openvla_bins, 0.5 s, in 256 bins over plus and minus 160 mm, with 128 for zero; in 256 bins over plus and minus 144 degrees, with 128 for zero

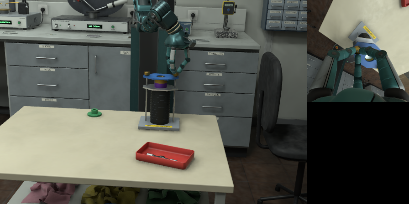R 89 -131 1628, -4 95 30, -99 1 -16, 11, tips 0 -15 153, 11 6 151, -12 7 151. Base. Camera 602, 3 -95 -30

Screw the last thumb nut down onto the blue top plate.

129 125 127 127 170 141 29 128 128 128 130 129 129 127 129 128 128 128 128
